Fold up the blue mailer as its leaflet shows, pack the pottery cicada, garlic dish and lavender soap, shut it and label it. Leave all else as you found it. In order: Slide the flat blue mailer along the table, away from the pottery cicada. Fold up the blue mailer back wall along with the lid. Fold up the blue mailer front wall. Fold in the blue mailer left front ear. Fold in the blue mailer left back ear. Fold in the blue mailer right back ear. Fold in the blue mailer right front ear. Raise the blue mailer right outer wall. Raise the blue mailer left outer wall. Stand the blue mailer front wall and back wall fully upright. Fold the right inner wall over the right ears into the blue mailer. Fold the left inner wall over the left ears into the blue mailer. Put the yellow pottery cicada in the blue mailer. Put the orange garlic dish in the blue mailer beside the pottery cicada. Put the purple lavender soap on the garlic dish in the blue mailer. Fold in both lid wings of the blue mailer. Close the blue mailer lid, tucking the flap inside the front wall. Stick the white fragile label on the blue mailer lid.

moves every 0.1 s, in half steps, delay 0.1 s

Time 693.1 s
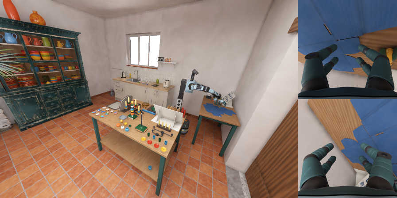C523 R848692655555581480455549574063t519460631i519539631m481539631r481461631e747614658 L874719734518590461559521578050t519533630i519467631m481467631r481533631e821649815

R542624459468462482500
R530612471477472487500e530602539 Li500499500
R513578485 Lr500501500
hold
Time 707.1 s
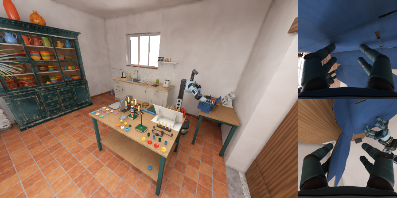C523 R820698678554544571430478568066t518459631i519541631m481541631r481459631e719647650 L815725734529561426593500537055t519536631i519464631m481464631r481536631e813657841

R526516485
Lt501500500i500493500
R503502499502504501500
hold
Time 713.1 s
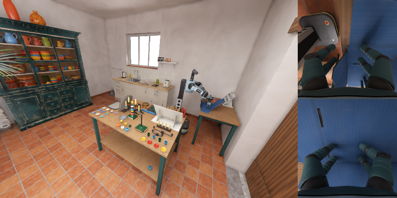C523 R816728706500600500553500585056t519463631i519535631m481537631r481465631e756643669 L824726772486597478584500446056t519537631i519464631m481464631r481536631e816641851

Ri500503501
hold
Rt500501500r500500501
Rr500500501 L499502497
Rm500498500r500499500 L499502496
Rt500502500
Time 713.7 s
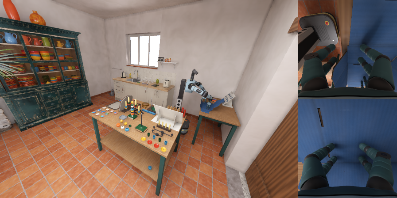C523 R816728706500600500553500585056t519463631i519536631m481537631r481465631e756643669 L824726772486597478584500446056t519537631i519464631m481464631r481536631e816641851

L501500498
Rt500502501
Ri500504501
hold
Rm500497500 L517496486
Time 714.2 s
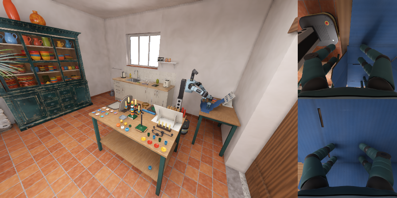C523 R816728706500600500553500585056t519464631i519536631m481537631r481464631e756643669 L824726771486597478584500446056t519537631i519464631m481464631r481536631e816642851

L549486463
Rt500502500 L564474434
L552464407
L514464393
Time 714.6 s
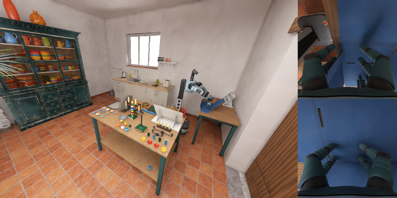C523 R816728706500600500553500585056t519464631i519536631m481537631r481464631e756643669 L830725767486597479584500446056t519537631i519464631m481464631r481536631e818642846

L471472391e522500417
L433490406
Ri500505501m500497501 L408514432
L412524458
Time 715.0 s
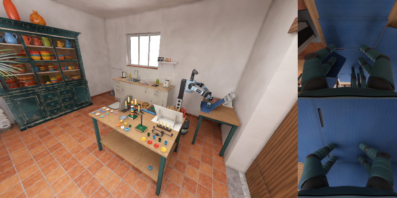C523 R816728706500600500553500585056t519464631i519536631m481537631r481464631e756643669 L829720749486597479584500446056t519537631i519464631m481463631r481536631e822643832

L441520480
Rm500496500 L486508510
L526504552
L556502584m500499501
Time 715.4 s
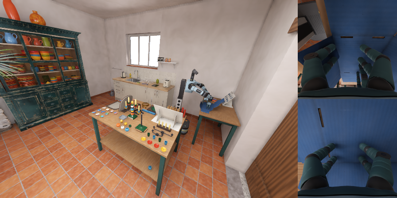C523 R816728706500600500553500585056t519464631i519536631m481537631r481464631e756643669 L818723744487597479584500446056t519537631i519464631m481465631r481536631e822645828

L574500600
Rm500495500 L589496599
Ri500505500 L605494587m500499500
L618498557
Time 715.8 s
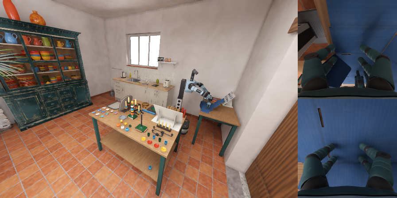C523 R816728706500600500553500585056t519464631i519536631m481537631r481464631e756643669 L829723759486597478584500446056t519537631i519464631m481464632r481536631e820643841

L627508514e512500460
L627516474
Rm500495500 L623520446
Rt499502500 L586518430
